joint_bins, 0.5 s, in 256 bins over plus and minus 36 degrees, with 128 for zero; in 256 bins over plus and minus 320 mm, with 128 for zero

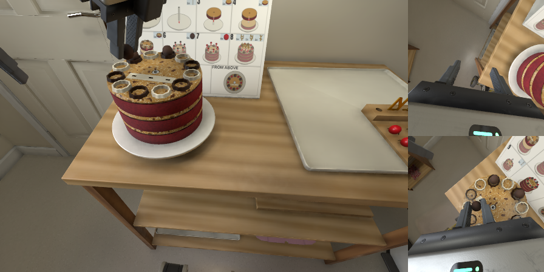R joints 118 -2 -89 76 -69 70 15, 415 177 231, 18 42 -89, 91 -40 -1, 22. L joints 126 86 -98 113 -87 104 41, 372 421 182, 25 7 -97, 26 -97 0, 68. Torso joints 344. Base. Camera 118 9 356, 66 8 -74, 11 -99 0

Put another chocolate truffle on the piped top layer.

121 105 129 101 128 128 108 47 128 128 128 128 128 128 128 159 128 128 128 128
